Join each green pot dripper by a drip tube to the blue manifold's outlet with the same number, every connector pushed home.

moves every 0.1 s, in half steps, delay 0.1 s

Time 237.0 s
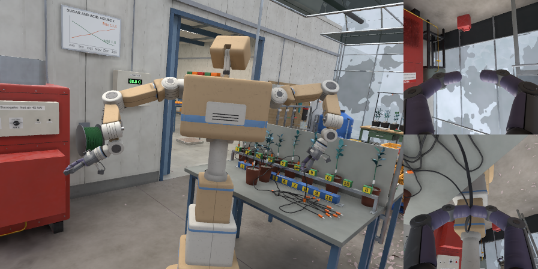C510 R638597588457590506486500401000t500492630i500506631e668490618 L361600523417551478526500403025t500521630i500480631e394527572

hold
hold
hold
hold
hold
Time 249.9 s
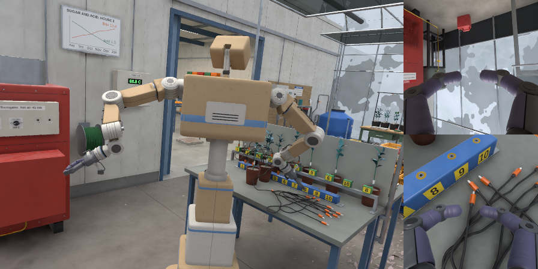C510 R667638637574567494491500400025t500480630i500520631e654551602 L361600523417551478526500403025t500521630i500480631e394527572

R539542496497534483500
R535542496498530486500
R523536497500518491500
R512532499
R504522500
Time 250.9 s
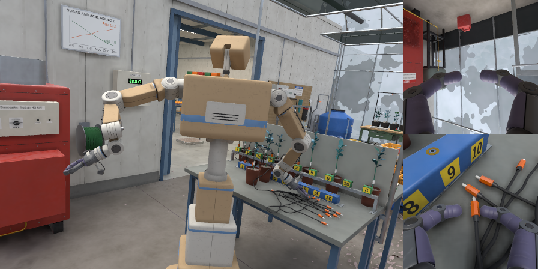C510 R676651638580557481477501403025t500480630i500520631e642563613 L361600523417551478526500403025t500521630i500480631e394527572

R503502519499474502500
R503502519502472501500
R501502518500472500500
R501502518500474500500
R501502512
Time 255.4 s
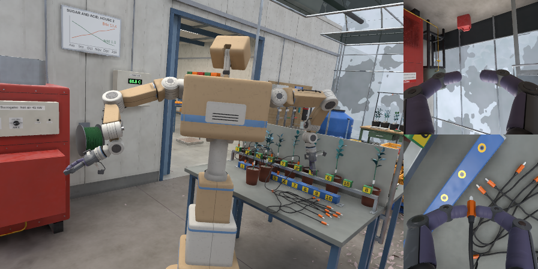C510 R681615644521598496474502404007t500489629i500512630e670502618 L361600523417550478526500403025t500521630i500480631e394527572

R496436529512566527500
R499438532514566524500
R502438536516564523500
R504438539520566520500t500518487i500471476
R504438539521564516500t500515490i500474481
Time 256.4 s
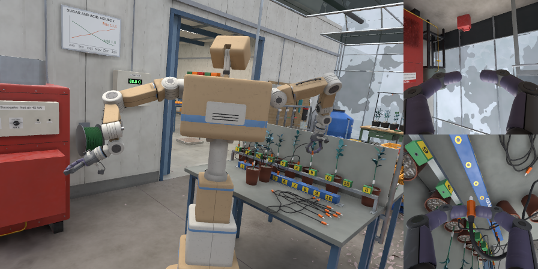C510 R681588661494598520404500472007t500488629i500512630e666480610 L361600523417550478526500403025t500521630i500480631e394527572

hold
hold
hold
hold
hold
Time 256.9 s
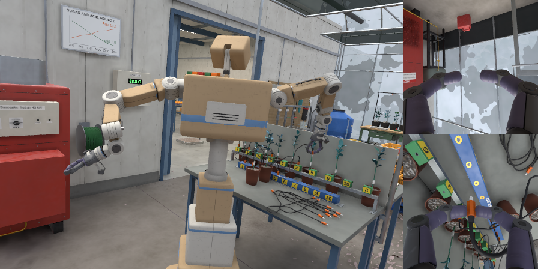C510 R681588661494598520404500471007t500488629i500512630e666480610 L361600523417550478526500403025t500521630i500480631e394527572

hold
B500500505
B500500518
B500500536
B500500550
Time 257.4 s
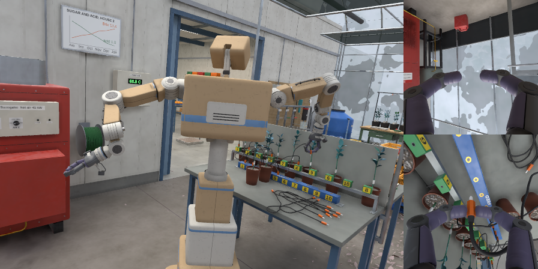C510 R679588666493598520405500468007t500488629i500512630e666480614 L364600517418550474529500404025t500521630i500480631e395527569

B500500558
B500500557
B500500549
B500500535
B500500516
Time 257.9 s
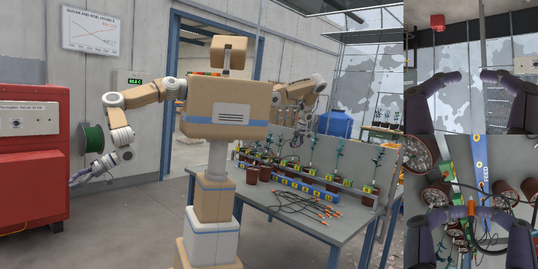C510 R663588695490598518414500450007t500488629i500512630e660480641 L384600486424551459548500412025t500521630i500480631e403527543

hold
hold
hold
hold
hold
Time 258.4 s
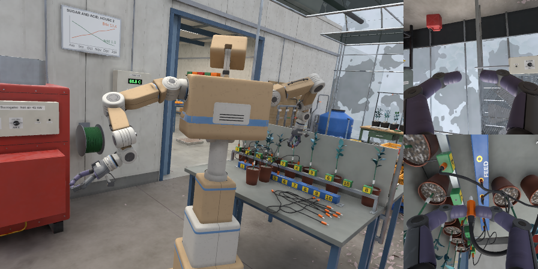C510 R661588697489598518414500448007t500488629i500512630e659480644 L385600484425550458549500413025t500521630i500480631e405527540

hold
hold
hold
hold
hold
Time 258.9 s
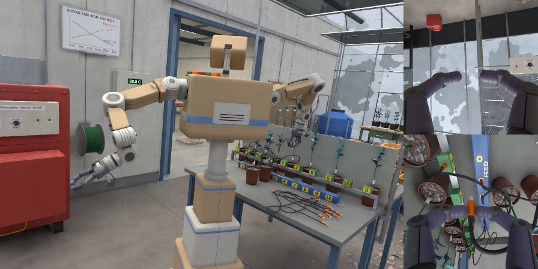C510 R661588697489598518414500448007t500488629i500512630e659480644 L385600484425550458549500413025t500521630i500480631e405527540

R490492517498514499500
R480486539496530498500
R470484561495540498500
R463482573493548497500
R462484571492546499500e488536556
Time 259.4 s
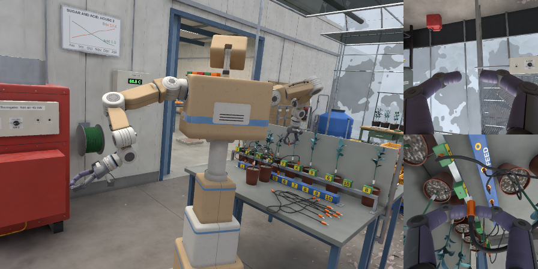C510 R657586707495598517405500470007t500488629i500512630e659484648 L385600484425551458549500413025t500521630i500480631e405527540

R462486564494540499500e477516562
R459490563498534499500i500483488e463494567
R452490568500534500500
R443492573502532501500t500512493i500481488
R440494576504530500500
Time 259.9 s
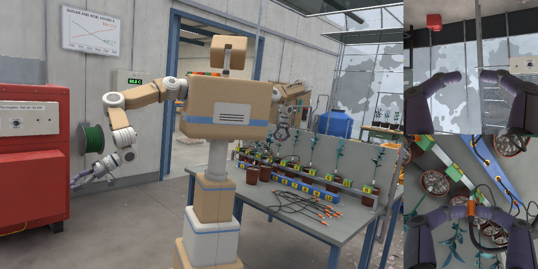C510 R646583725502599514400501506007t500488629i500512630e651486666 L385600484425550458549500413025t500521630i500480631e405527540

R439498573509526500500t500513492i500479486
R437502566513522499500t500515490i500476483
R435508561521516496500
R436518550529510493500
R438528536535506491500t500517488i500473480
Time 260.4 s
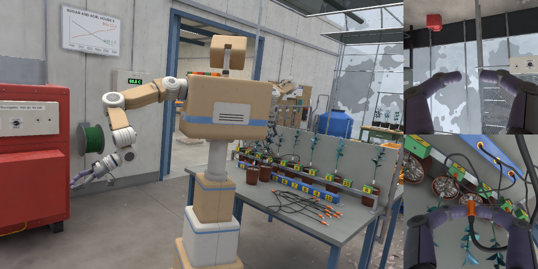C510 R628585744508596525404501527007t500489629i500512630e636486681 L385600484425551458549500413025t500521630i500480631e405527540

R452534518533502491500t500519486i500470476
R470528504527500494500t500521484i500468473
R486512498514500498500t500522483i500467471
Rt500520485i500469475
Rt500517488i500473480
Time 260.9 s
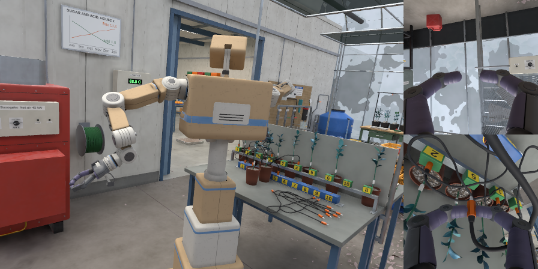C510 R619591748514588545404500529007t500489629i500512631e632490685 L385600484425551458549500413025t500521630i500480631e405527540

R503498499t500513491i500477485
R510492498495500502500t500511494i500481489
R522478495484498506500
R537466486474494508500t500512492i500480487
R553460474468488508500t500515490i500476483
R560464459473484506500t500517488i500473480
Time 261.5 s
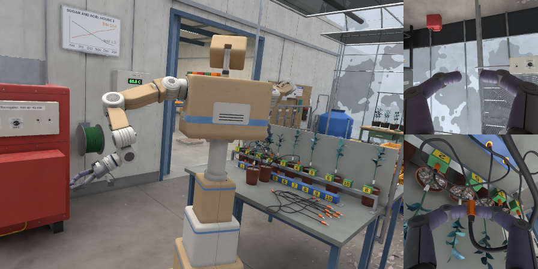C510 R623587747509593535404500526007t500489630i500512631e635488683 L385600484425550458549500413025t500521630i500480631e405527540

R560472448481478503500t500519486i500471477
R561482442490474502500t500521484i500468473
R556490438500470500500t500522482i500466470
R549496439504472500500
R535498452504476500500e556536433
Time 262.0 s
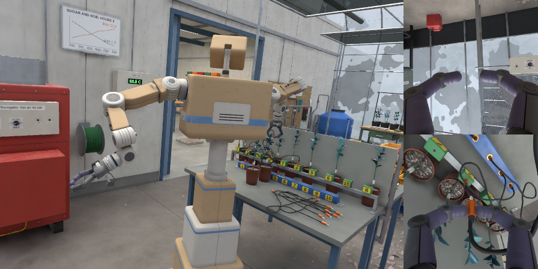C510 R639581733501597523400500504007t500489630i500512631e648485670 L385600484425550458549500413025t500521630i500480631e405527540

R525496463507480499500
R518496471507482499500e534534449
R515496472506482501500e518496460
R524494467509478500500t500521483i500467472e510462458
R528492462511476500500t500518486i500471477
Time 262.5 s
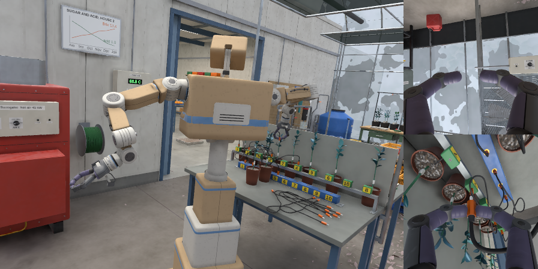C510 R646581723495596529401500484007t500489630i500512631e659493654 L385600484425550458549500413025t500521630i500480631e405528540

R520494470506486501500t500515489i500475482
Rt500512492i500480487
Rt500511493i500481488
hold
R500498500
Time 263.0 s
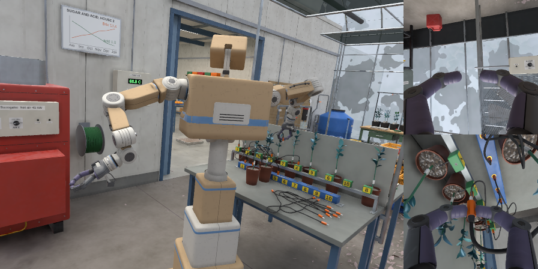C510 R650580717491594533404500473007t500489630i500512631e660485647 L385600484425550458549500413025t500521630i500480631e405527540

hold
Re504510495
Re509522491
Re512532488
Re511536490
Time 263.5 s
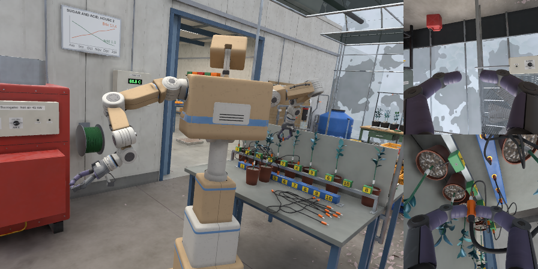C510 R650580717491594533403500474007t500489630i500512631e661487646 L385600484425551458549500413025t500521630i500480631e405527540

Re509532489
Re507532494
Re506530496
hold
Re504522495
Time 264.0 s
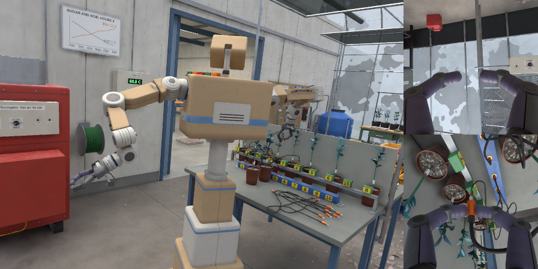C510 R650580717491594533404500474007t500489630i500512631e663496644 L385600484425550458549500413025t500521630i500480631e405527540

hold
Re503520499
Re503520499
R499496502
Re502516501
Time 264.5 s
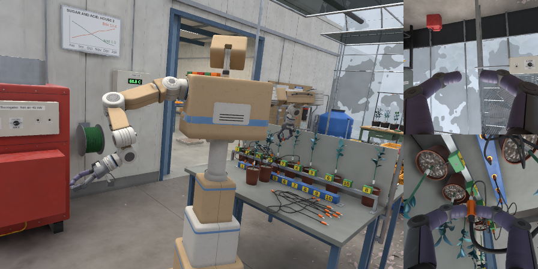C510 R650580717491594533404500474007t500489630i500512631e664501643 L385600484425550458549500413025t500521630i500480631e405528540

hold
Re500514500 Le500500500
hold
hold
hold
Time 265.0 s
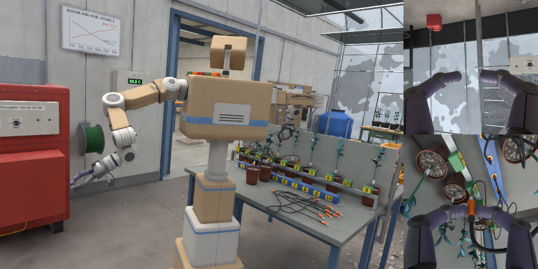C510 R650580718491594533404500474007t500489630i500512631e664504643 L385600484425550458549500413025t500521630i500480631e405528540

hold
R486500518494512499500
R472502538489524500500
R459502558486534498500
R448504567486540498500e452510608
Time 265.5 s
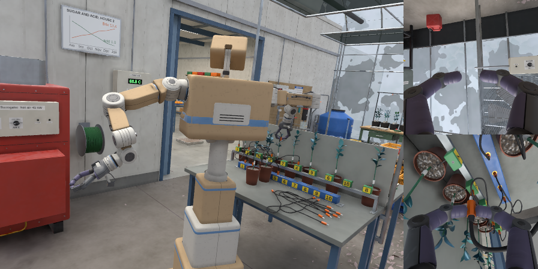C510 R647581723495596529401499486007t500489630i500512631e662505650 L385600484425550458549500413025t500521630i500480631e405528540

R443504569490538498500t500514491i500478485e444504600
R443506569496536498500t500513492i500479487
R444508567503534499500t500511493i500481488
R446512566510530498500t500514491i500478485
R451518566515528496500t500511493i500481488
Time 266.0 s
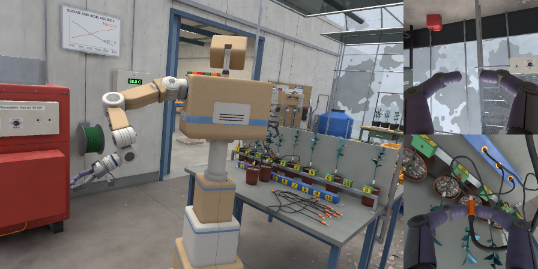C510 R632584741505597524402500520007t500489630i500512631e647508675 L385600484425550458549500413025t500521630i500480631e405527540

R456526568520528494500t500513492i500479487
R469532569523530493500t500515490i500476483
R481538568521530492500t500517488i500473480
R500542559517530492500t500519486i500470477
R515542550511528494500t500521484i500468473
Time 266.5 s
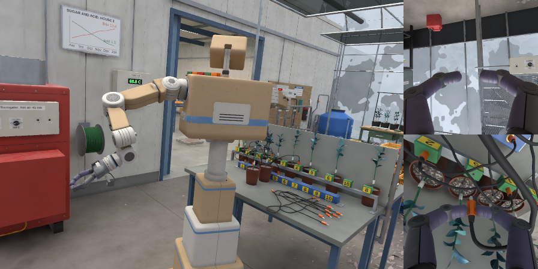C510 R623593760519591537411500546007t500489630i500512631e632514687 L385600484425551458549500413025t500521630i500480631e405527540

R517538530507516499500t500523481i500466469
R511540514504506502500
R507540503t500522483i500467472
R503540499t500519486i500471477
R498536495502500501500t500515489i500475482
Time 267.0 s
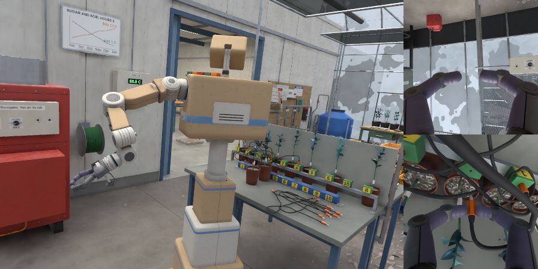C510 R626604766524590538417499555007t500489630i500512631e621521691 L385600484425551458549500413025t500521630i500480631e405527540

R493528490t500512492i500479487
R489522486i500480488
R488516484
R494508489
R498502495
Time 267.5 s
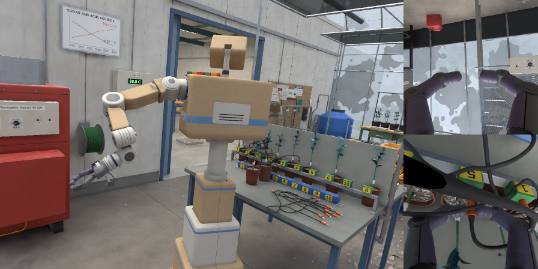C510 R624611764523589538416498555007t500489630i500512632e621525690 L385600484425551458549500413025t500521630i500480631e405527540

hold
hold
hold
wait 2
R502496496
hold
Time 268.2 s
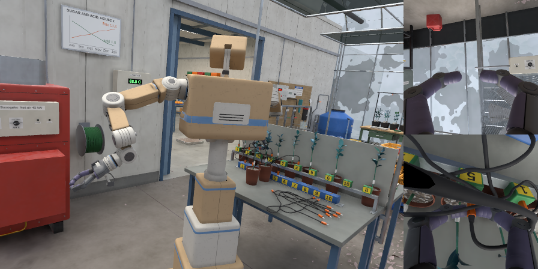C510 R623612764523589538416498555007t500489630i500512632e621525690 L385600484425551458549500413025t500521630i500480631e405527540

hold
hold
hold
R501508498
R503516499
R503514499
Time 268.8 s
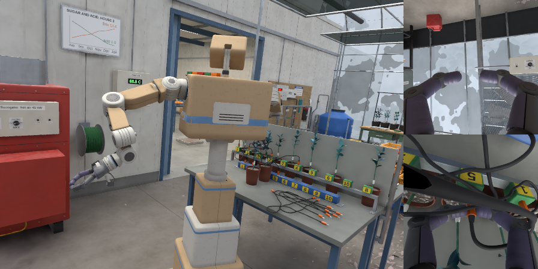C510 R624612763523589538416498555007t500489630i500512632e621526689 L385600484425551458549500413025t500521630i500480631e405527540

R501508498
R501506498
R501506498
R501506498t500513492i500479486
R501508498t500515490i500475483
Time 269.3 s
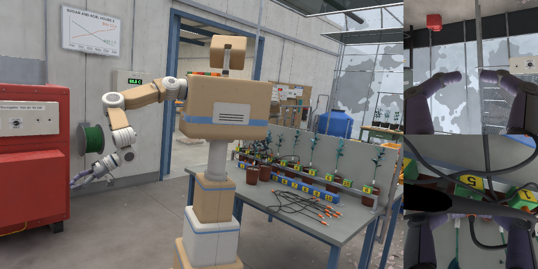C510 R624615763523589538417498555007t500489630i500512631e620527690 L385600484425551458549500413025t500521630i500480631e405527540

Rt500517488i500473479
Rt500519486i500470476
Rt500521484i500468473
Rt500523482i500465469
hold
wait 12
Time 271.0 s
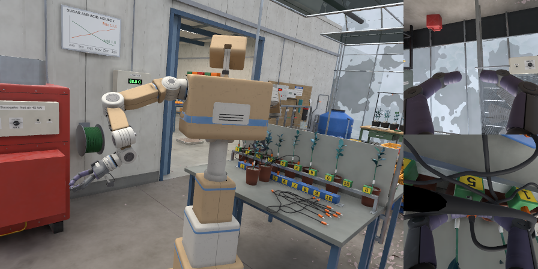C510 R623615763523589539417498555007t500489630i500513631e620528690 L385600484425551458549500413025t500521630i500480631e405527540

hold
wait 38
R503500499
R503494499
R505492498
R509492495t500520484i500468474
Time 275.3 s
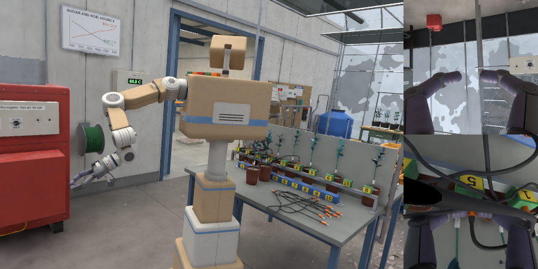C510 R624614764523589538416498555007t500489630i500512631e620527690 L385600484425551458549500413025t500521630i500480631e405527540

R508498497t500517487i500472479
R503502497t500514490i500477484
R501506498t500512493i500480488
R501506498
R501506498
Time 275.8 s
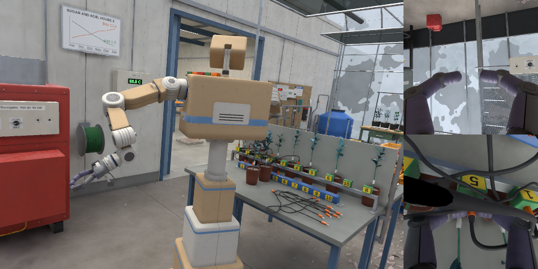C510 R625615763523589538416498555007t500489630i500512632e621527689 L385600484425551458549500413025t500521630i500480631e405527540

R503506499t500514490i500477484
Rt500516489i500474481
Rt500518487i500471478
Rt500520485i500469474
Rt500522483i500466471
R502506496t500523482i500465469
R502514496
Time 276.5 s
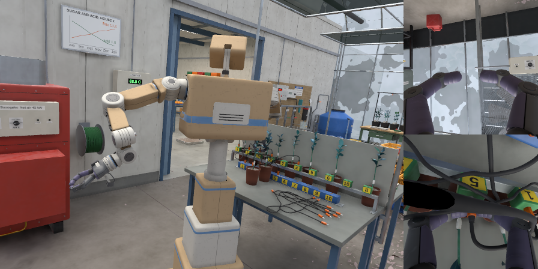C510 R625616763523589538416498555007t500489630i500512631e620528689 L385600484425551458549500413025t500521630i500480631e405527540

R503524497
R503530497
R503536497
R505538498
R506540496
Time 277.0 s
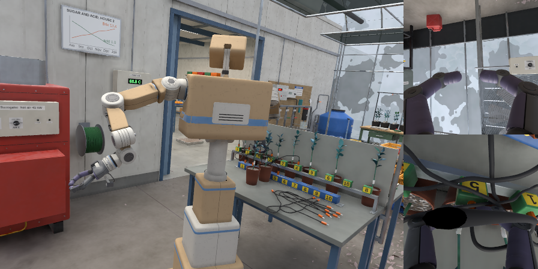C510 R625618763523589539417497555007t500489629i500513631e618530689 L385601484425551458549500413025t500521630i500480631e405527540

R506540496
hold
Ri500464472
hold
hold
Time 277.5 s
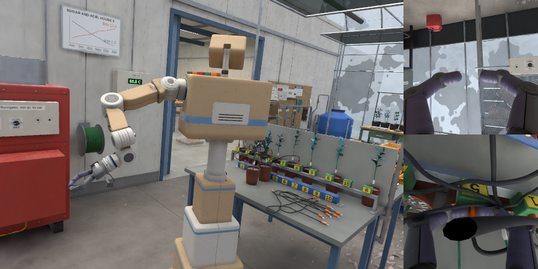C510 R625619763522589539417497555008t500490628i500514630e617531689 L385601483425551458549500413025t500521630i500480631e405528540

R503512497t500521485i500465473
R501494498t500515490i500472481
R497482492t500501497i500490494e526478496
R493472486501500498500t500491501i500505499e530474496
R489458475t500489502i500508500
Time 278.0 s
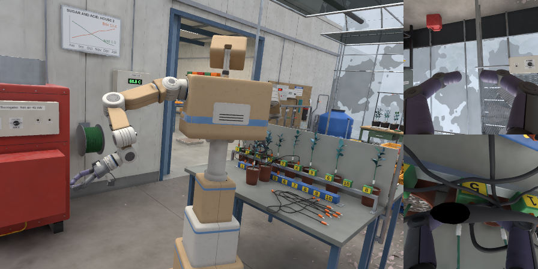C510 R624618763523590538416498555008t500488629i500513631e620529689 L385600485425550457549500413025t500521630i500480631e405528540

R486448467t500490502i500509500
R483440468t500493500i500508500
R480432471i500506500
R476426471
R471424472i500507501
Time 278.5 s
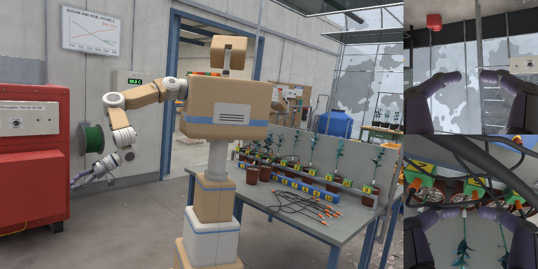C510 R622604755524589538417498555025t500476630i500518629e631521686 L385600484425550458549500413025t500521630i500480631e405528540

R477434474t500502500
R487452479t500503500i500500501
R494472489t500503500i500497500
Rt500502500i500496500
hold
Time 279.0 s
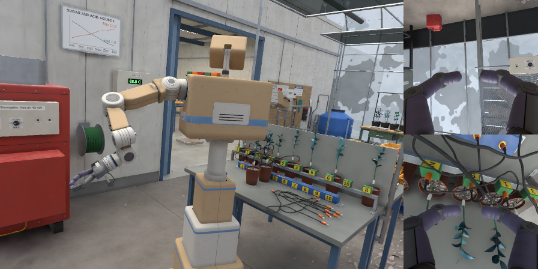C510 R617591750523589539416498555027t500479630i500522631e634515685 L385600484425551458549500413025t500521630i500480631e405527540

hold
hold
hold
hold
R518472495502488501500
R537444490503474499500
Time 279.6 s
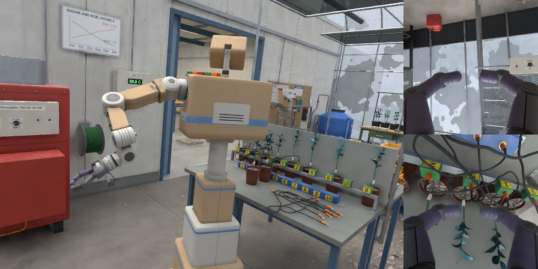C510 R617591750523589538416498555024t500479630i500520630e634515685 L385600484425551458549500413025t500521630i500480631e405527540

R556426477508464497500
R571418464514456493500
R580424448523454493500
R580440435527458494500
R578456419528464495500
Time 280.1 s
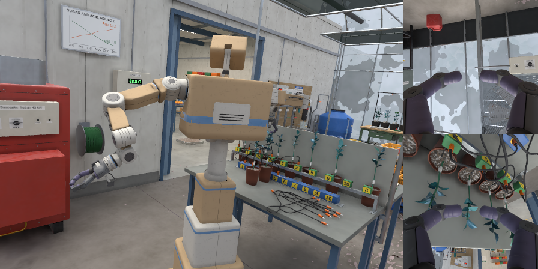C510 R632573743512583554403498524024t500479630i500520630e656507663 L385600484425550458549500413025t500521630i500480631e405528540

R574472408528468497500e545466312
R569484404522468501500e518474324
R568492401514470502500e497482350
R565498398502470501500
R562504396487468499500
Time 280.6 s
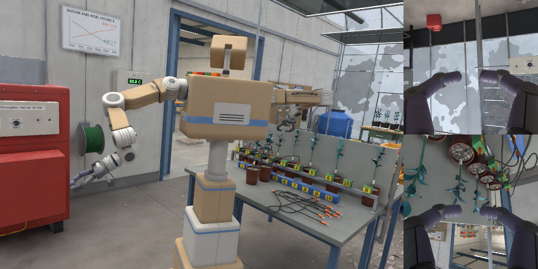C510 R652565719494570571400499493024t500479630i500520630e665499618 L385600484425551458549500413025t500521630i500480631e405527540

R557510398474468495500
R552516398462468492500
R543524403450470484500
R532530409442472478500
R522538416438474472500
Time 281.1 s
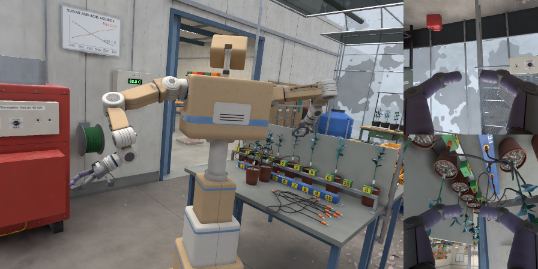C510 R666569690481586547407499464024t500479630i500520630e662487609 L385600484425550458549500413025t500521630i500480631e405527540

R515544421439476470500
R510554419439478466500e503494580
R505562415439480464500
R501568415446482465500
R495574412452484465500
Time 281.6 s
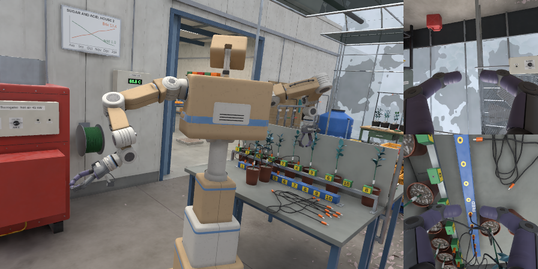C510 R671582666504600492417499445024t500479630i500520630e662481628 L385600484425550458549500413025t500521630i500480631e405527540

R493576409461486469500
R493574409469490475500
R491574408477492479500
R488574405480494482500
R485568406483496484500
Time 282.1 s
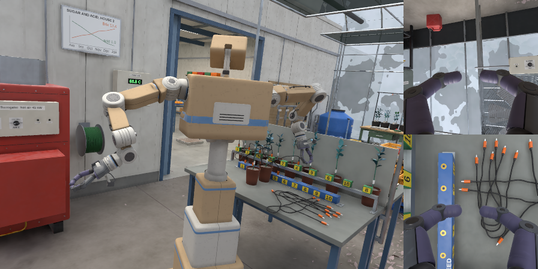C510 R670603640531587463424499436024t500479630i500520630e663496644 L385600484425551458549500413025t500521630i500480631e405527540

R484564403484496486500
R483560400488498488500
R482554398489500491500
R480548393491500491500
R480542393493502492500
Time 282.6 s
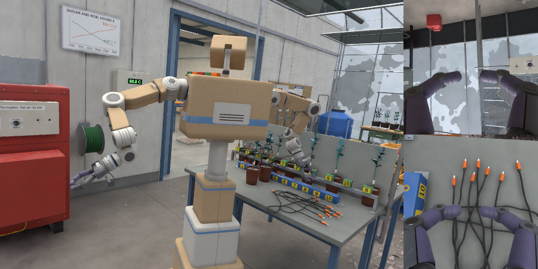C510 R667620613542577452425500434024t500479630i500520630e661518649 L385600484425551458549500413025t500521630i500480631e405527540

R478536394494504495500
R478532392494506495500
R477530389495506496500
R478528392496506498500
R482522409498506499500e483546470
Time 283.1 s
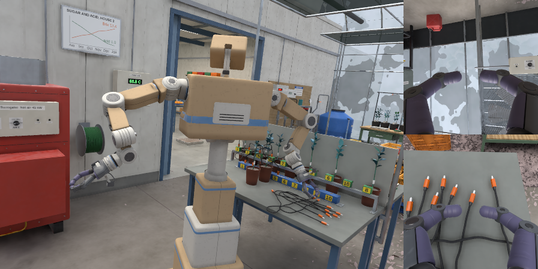C510 R661631582544571446423500437024t500479630i500520630e656537643 L385600484425551458549500413025t500521630i500480631e405527540

R485516432500506500500
R491508465
hold
hold
R498498504
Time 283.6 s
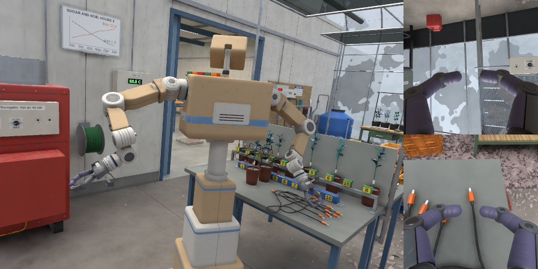C510 R658635566543571444420500439024t500479630i500520630e653545638 L385600484425551458549500413025t500521630i500480631e405527540

R500502500498500499500
R512522483492500494500
R525542469483500488500
R526554466481500485500
R520556470484500486500
